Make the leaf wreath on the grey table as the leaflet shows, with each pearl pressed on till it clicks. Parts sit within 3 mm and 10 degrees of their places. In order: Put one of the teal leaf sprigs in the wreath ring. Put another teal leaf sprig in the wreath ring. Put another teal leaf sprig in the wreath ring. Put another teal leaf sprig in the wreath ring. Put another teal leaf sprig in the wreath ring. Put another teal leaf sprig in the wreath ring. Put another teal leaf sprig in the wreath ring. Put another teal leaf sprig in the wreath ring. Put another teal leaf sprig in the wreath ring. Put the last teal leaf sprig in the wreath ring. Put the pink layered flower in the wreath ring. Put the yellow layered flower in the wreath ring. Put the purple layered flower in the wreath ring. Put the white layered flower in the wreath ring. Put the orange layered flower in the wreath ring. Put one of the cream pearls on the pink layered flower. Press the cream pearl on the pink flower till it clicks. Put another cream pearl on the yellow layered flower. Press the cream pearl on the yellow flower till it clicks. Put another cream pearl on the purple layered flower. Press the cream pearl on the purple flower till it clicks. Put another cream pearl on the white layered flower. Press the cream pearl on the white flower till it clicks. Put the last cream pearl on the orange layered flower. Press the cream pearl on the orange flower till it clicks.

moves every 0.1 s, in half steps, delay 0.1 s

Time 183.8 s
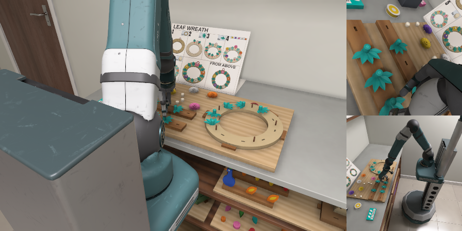C534 R484632455498597476510524597015t515526625i515569626m506544574e481500392

R496518501
R498520501
R500518500
R500514500
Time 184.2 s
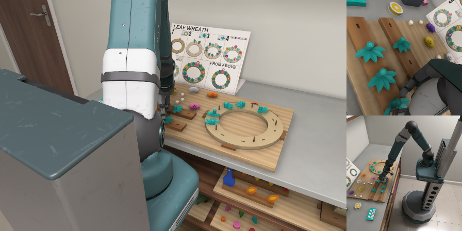C534 R483636455498597476510524597015t515526625i515568626m506544574e481502395

R500508500
hold
R501504497i500501500
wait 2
Rt500506500i500495500
hold
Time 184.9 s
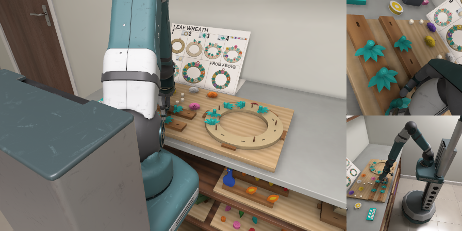C534 R483636456498597477510524597014t515527625i515567625m506544574e481503395

Ri500495500
Rt500505500i501495500
Rt500505500i501495500
Rt500505500i501495500
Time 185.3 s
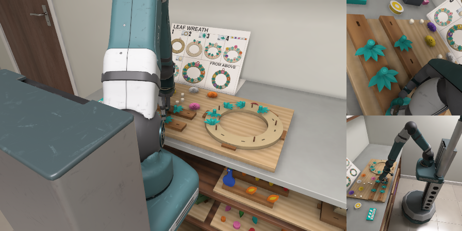C534 R483637455498597476510524597005t515533625i516561626m506544574e481503396

R500502500t500502499i500498499
Rt500505498i500495498m500500499
Rt501507497i501493497m500500497
Rt501508498i501494498
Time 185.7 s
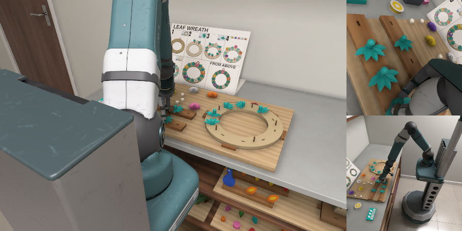C534 R483637456498597476510524597003t515533625i516559625m506544574e481503396

Rm500500497
Rm500500497
Rm500500497
hold
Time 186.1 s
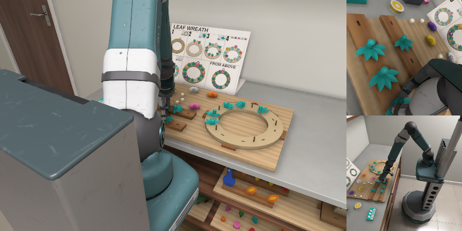C534 R483637455498597476510524597003t515534624i516559625m506544569e481503396

Rm500500497
R500496500
R500490500
R500476500m500500497
